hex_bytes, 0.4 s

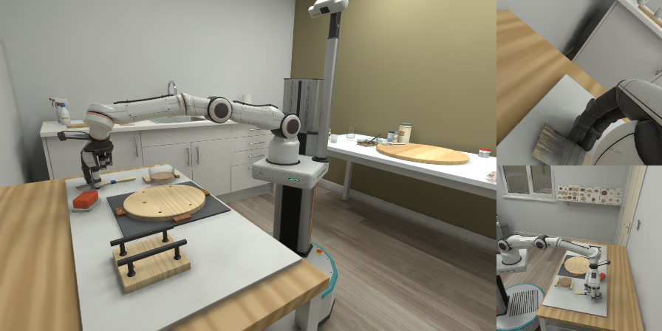R -589 363 952, 0 100 -2, -66 1 76, 43, tips 21 34 176, 34 98 177, 9 98 177, -14 58 83, -30 58 75. Base. Camera 395, 1 29 96, 100 -2 0

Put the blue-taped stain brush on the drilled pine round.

7D27AD5528087F876FCC48008008007FE7F28058008008007F88137DC7FA80D7E0800800800
